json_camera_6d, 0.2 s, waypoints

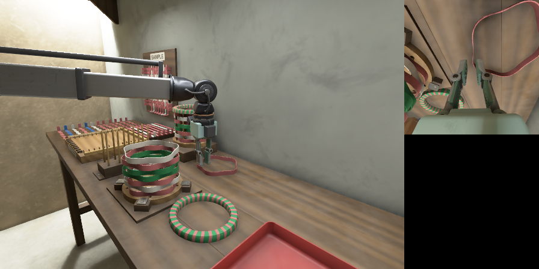R 5 86 699, 0 96 28, 86 -14 50, 17. Base. Camera 327, 0 -96 -28
{"arm": {"position": [0.005, 0.086, 0.699], "rotation": [-0.517, -0.235, 0.823, 0.856, -0.143, 0.497], "gripper": 0.017}, "base": [0.000, 0.000, 0.000]}

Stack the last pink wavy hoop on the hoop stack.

{"arm": {"position": [0.006, 0.088, 0.700], "rotation": [-0.517, -0.235, 0.823, 0.856, -0.143, 0.497], "gripper": 0.017}, "base": [0.000, 0.000, 0.000]}
